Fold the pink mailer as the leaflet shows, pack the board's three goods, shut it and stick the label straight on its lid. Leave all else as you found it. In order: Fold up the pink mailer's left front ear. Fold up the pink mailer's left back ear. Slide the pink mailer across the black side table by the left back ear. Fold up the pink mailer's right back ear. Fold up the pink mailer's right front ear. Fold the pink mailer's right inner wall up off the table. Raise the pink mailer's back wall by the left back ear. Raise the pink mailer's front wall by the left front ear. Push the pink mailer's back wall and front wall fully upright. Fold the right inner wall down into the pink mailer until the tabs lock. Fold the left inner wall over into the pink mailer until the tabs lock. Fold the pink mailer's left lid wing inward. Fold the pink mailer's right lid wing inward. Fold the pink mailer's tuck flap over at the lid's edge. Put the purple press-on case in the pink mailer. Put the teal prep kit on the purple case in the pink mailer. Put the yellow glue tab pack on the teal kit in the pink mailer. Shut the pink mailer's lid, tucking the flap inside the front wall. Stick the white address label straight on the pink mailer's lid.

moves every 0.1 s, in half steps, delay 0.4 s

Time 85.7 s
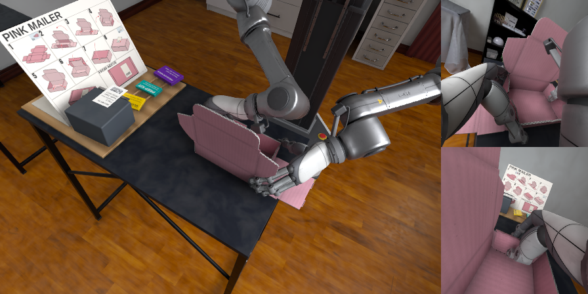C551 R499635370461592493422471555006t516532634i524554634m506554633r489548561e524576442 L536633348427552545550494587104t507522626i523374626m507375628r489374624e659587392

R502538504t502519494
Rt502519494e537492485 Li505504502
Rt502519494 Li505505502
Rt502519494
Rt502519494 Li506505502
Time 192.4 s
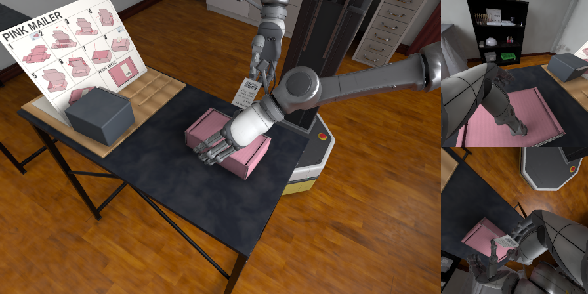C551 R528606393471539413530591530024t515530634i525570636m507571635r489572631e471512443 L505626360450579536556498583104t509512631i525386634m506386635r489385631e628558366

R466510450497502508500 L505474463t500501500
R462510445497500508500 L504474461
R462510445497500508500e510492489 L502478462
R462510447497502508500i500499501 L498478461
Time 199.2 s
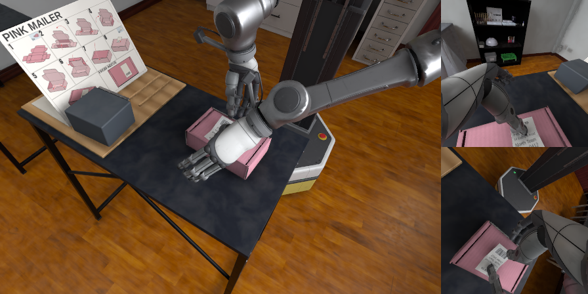C551 R517621376490584447550551571024t515530634i525570635m507570635r489572631e483498431 L497626348450579537556496583104t508513632i525386634m506386635r489385631e616552365

R462454577r500503500e452452557 L510486526t502488503e524520504
R455454580e432472577 L518496540t501495501
R450456582t500499500e419490597 L516512535t499508498
R451458580e432488593 L508520518t498511497
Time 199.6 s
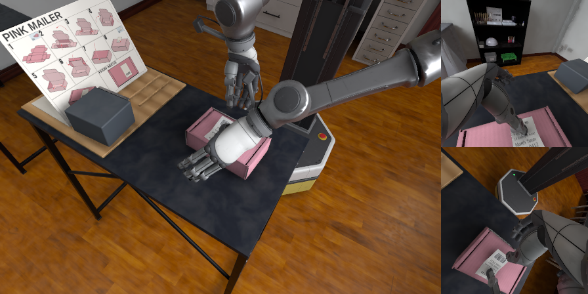C551 R515615385490584447550551570040t514523634i525579635m507579635r489579631e479487436 L497625348451579537556497583104t509507633i525386634m506386635r489385631e618553365

R457466566e455482574 L506508508t498512497
R467474548e466492560 L512494508t498513497
R483486525 L524490509t498511497
L535496510t499503499
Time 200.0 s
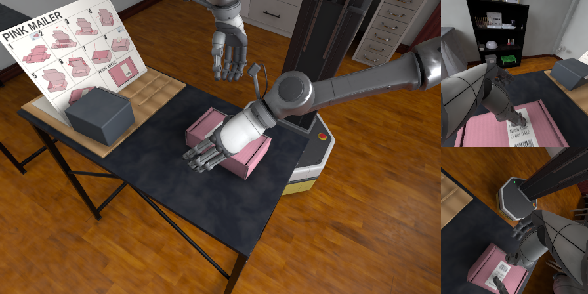C551 R506605400490584447550551570043t514522634i525580635m507580635r489581631e465482455 L499625353449579535556499583098t510501635i525386634m506386635r489385631e622556366

L529514511t500499500
L515520504t500497501
L501502506
L493488508
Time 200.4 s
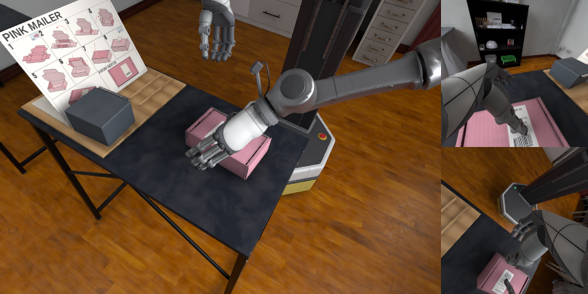C551 R500601409490584447550551571043t514521634i525580635m507580635r489581631e460480463 L502624355449579535556499583104t508514631i525386634m506386635r489385631e627557365

L475486518
L465494525
L474512521
R502498504 L490520511
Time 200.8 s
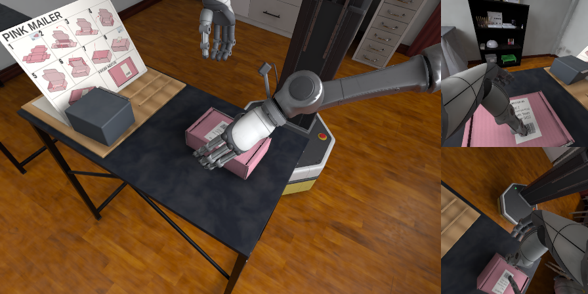C551 R500601409490584447550551571043t514521634i525580635m507580635r489581631e460481463 L505626356449579535556499583104t509512632i525386634m506386635r489385631e628557365

L497502499
L496488495
L484486479
L476494467e464482499
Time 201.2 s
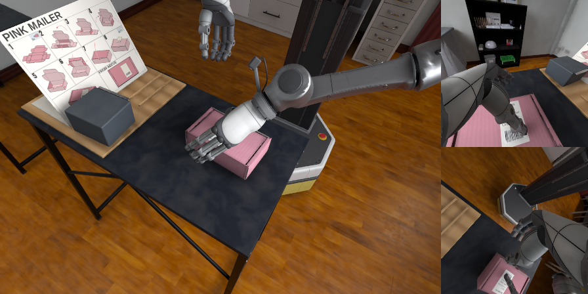C551 R500601409490584447550551571043t514521634i525580635m507580635r489581631e460480463 L499626360449579535556500583104t508513632i525386634m506386635r489385631e623559368

L481510473e465494505
L493516485e478506510
L499502494e489502505
L498488490e491494500
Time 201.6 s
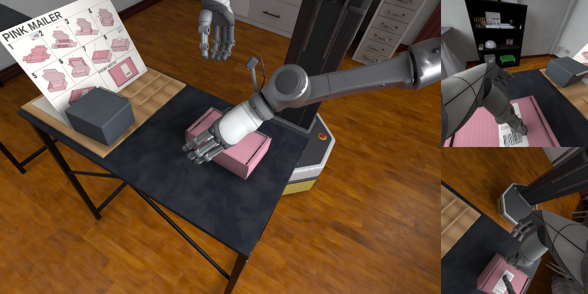C551 R500601409490584447550551571043t514521634i525580635m507580635r489581631e460480463 L497625357449579535556499583104t509512632i525386634m506386635r489385631e620557367

L487488475t500497501
L480496465
L484510474
L495514489t500501500
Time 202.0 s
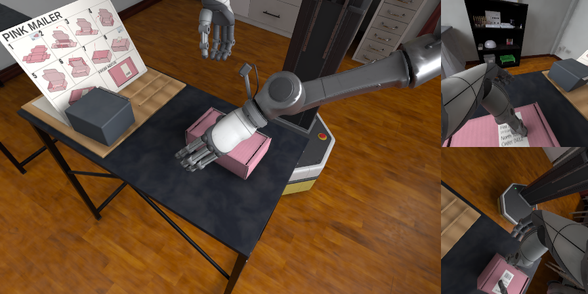C551 R500601409490584447550551571043t514521634i525580635m507580635r489581631e460481463 L495625354449579535556499583104t508513632i525386634m506386635r489385631e617555367

L505502496t500498501
L513490494
L526488484t500497501
L538496476t500499500
